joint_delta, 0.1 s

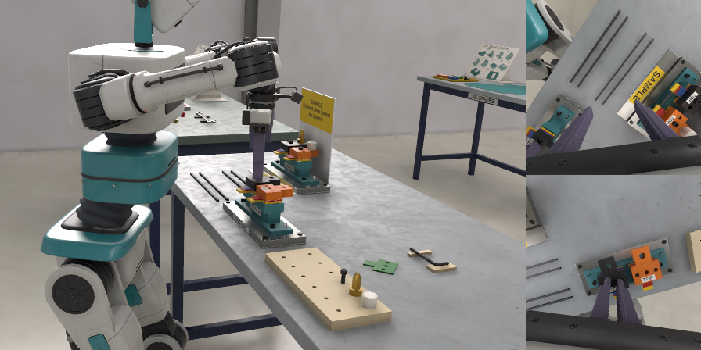R joints 107 5 -97 101 -74 82 92, 344 48 125, 0 0 -100, 3 -100 0, 12. L joints 100 71 -83 130 -77 100 -137, 330 280 152, 0 0 -100, 30 95 0, 87. Torso joints 366. Base. Camera 455 -1417 546, -6 96 -28, 100 8 5

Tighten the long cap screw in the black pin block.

R530495472501522469783488 L500500500499500500499500 B500500500
